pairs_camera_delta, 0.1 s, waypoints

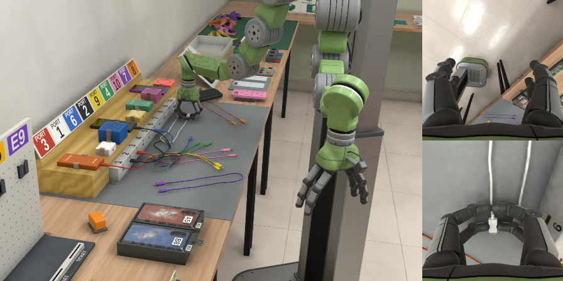R -100 -92 2398, -3 91 41, -98 -10 16, 0, tips 18 -8 131, 18 5 131, -18 14 129, -18 -13 129. L 277 138 1279, -3 91 41, -93 13 -36, 126, tips 18 74 147, 18 -74 147, -18 -74 147, -18 74 147. Base. Camera 893, 3 -91 -41

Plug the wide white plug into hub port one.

R: position x=+1 y=-24 z=-10 rotation rx=-0.2 ry=+0.1 rz=-0.3 thumb thumb_x=+0 thumb_y=+21 thumb_z=-19 index index_x=+0 index_y=-31 index_z=-30 middle middle_x=+0 middle_y=-29 middle_z=-22 ring ring_x=+0 ring_y=+30 ring_z=-23 | L: position x=+0 y=-1 z=+0 rotation rx=+0.0 ry=+0.1 rz=-0.1 | base forward=+0 left=+0 turn_left=+0.0
